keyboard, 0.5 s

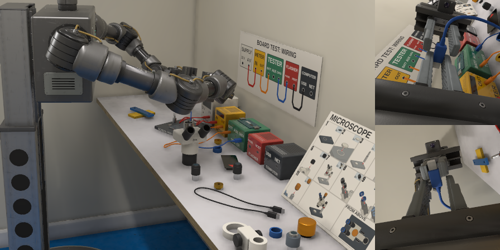R 58 504 2076, -40 10 91, -11 98 -16, 29. L 72 509 2099, 54 -8 -84, -11 98 -16, 15. Base. Camera 716, 1 31 95, 100 -3 0

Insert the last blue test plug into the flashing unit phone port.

R> x29 L> z14
